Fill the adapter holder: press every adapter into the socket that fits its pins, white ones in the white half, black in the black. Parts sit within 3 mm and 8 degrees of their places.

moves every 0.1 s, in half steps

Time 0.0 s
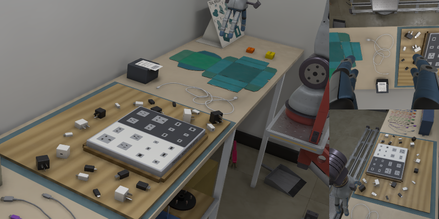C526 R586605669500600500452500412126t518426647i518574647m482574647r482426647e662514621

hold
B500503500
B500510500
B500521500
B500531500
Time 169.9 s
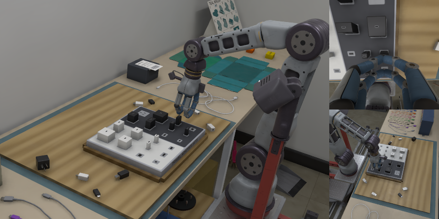C526 R542666592496600502549500587000t519493643i518505641m482505643r482494643e614571536

Rt500497504i500506506
hold
R500500502t500502499i500497499m500497499r500503499
Rt500501500i500498500m500500499r500500499
R500500500m500501500
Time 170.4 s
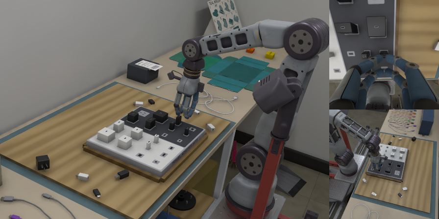C526 R541666592497600502549500587004t519490646i518510646m482508646r482492646e613571537

R500506498
R500514500r500499501
R500516500
R500516500
R500516500
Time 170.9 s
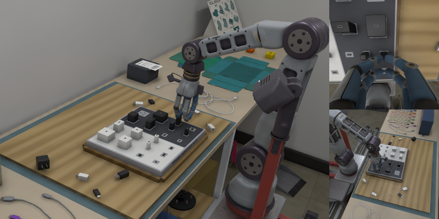C526 R541669592497600502549499587003t519490647i518509646m482510647r482490647e613570537

R500520500498500499500
hold
hold
Rt500501500
Ri500502503
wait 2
R500514498t500502500
R500506498i500503504
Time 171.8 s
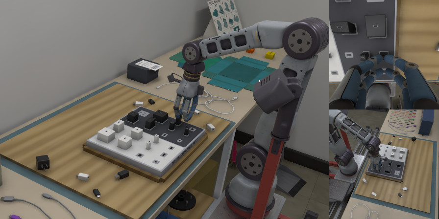C526 R541669592496600502549500587003t518490647i518508645m482510647r482490647e613571537

R500500498
R502496500500500498500
R504492507500502502500i500503502
R509488520503502505500t500499500i500504502
R517492545508506515500t500497500i500503499m500502500r500498500
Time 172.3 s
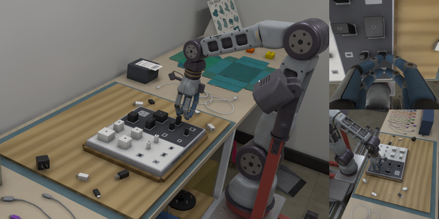C526 R542667594495600503549500587004t518491647i518511649m482510647r482490647e614571536

R527498569513510521500t500499500i500499498m500501500r500500499
R537502592519514528500t500496500i500501498m500503500r500497500
R543508607523516534500t500499500i500499499m500501500r500499500
R546512612526518537500t500496500i500504499m500504500r500496500
R546516610527518535500t500494500i500507500m500507500r500493500
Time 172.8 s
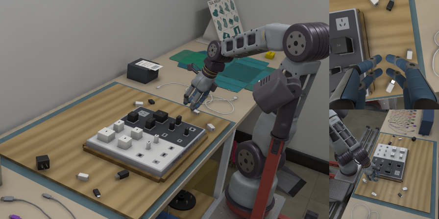C526 R551668619470593521560502580008t518488647i518512647m482512647r482488647e612571530

R540520595525516527500t500491500i500510500m500510500r500490500
R531524575521512519500t500491500i500510500m500509500r500490500
R523522550515508513500
R513520530510506508500
R505514513i500501500
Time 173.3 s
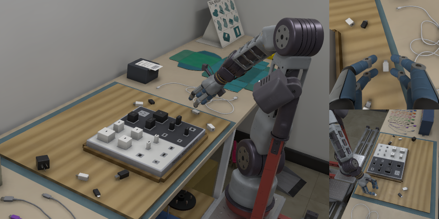C526 R558673637457582539567500574031t518477647i518523647m482523647r482477647e606570537

Rm500501500
R500504500
hold
hold
hold
hold
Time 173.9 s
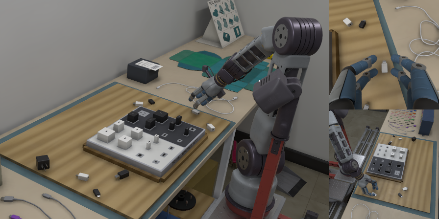C526 R558674638457581539568500574031t518477647i518523647m482523647r482476647e606570538

R500514500500500502500t500503500i500497500m500497500r500503500
R499530502t500505499i500494499m500494499r500506499
R499538502t500502500i500499500m500498500r500501500
R500538502i500499500m500499500r500501500
R500526500
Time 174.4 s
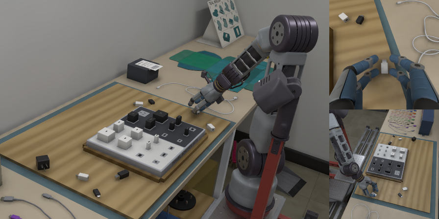C526 R558681638456581540567501574025t518480647i518520646m482520646r482479646e604570543

R500512500
hold
R500502500
hold
Rt500504500i500497500m500497500r500503500
Rt500505500i500495500m500495500r500504500
Rt500505500r500505500
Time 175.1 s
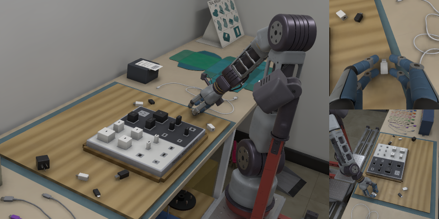C526 R558682638456581540568500574020t518482647i518518647m482520647r482480647e604570545

Rt500501500i500499500m500498500r500502500
Rt500505498i500494498m500493498r500506498
Rt500508497i500489496m500487496r500511496
R498502499500498502500t500510496i500487495m500484494r500513495
Rt500506498i500491497m500487496r500510497
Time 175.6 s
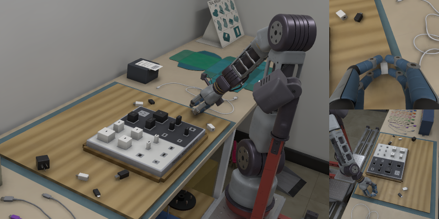C526 R558683638456580540567500574001t518491644i518508643m482516646r482486645e604570545

Rt500494502i500507503m500499500r500499501
Ri500509504m500499501r500499502
R500502500
Rt500497501m500498500
hold
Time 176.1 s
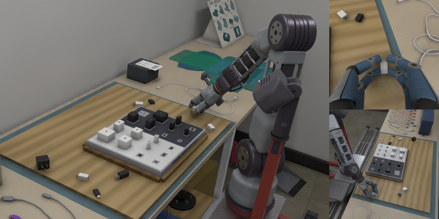C526 R558682638455580540567500574013t518485646i518514646m482516647r482484647e604570545

R500496500m500498500
R500484498
R494462493500492498500m500497500
R490440486497480497500r500502499
R484432469494462491500m500497499
